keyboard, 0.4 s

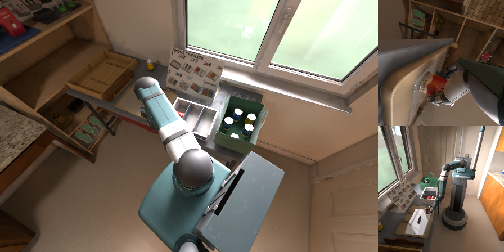R -276 892 697, 16 44 88, -98 0 18, 50, tips 15 13 125, 21 77 126, 4 78 126. Base. Head -52 58. Camera 1742, 0 85 53, 100 0 0

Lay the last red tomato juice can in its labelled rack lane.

> d5 r26 w1 k2 e1 j2 x18 thumb 3 36 -11 index -1 -25 -6 middle 1 -14 -3
